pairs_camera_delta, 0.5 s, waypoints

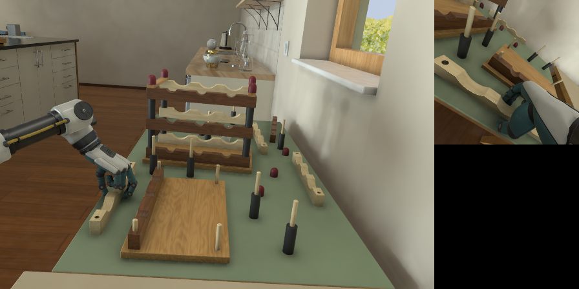R -271 127 933, -7 94 32, 100 6 3, 38, tips 15 20 124, 24 73 125, 7 74 125, -10 40 66, -21 39 60. Base. Camera 455, 7 -95 -32

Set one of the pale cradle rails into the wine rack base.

position x=+0 y=+0 z=+0 grip=-12 thumb thumb_x=-1 thumb_y=+6 thumb_z=+0 index index_x=+0 index_y=-7 index_z=+0 middle middle_x=-1 middle_y=-9 middle_z=+0 ring ring_x=+0 ring_y=+0 ring_z=+0 little little_x=+0 little_y=+0 little_z=+0
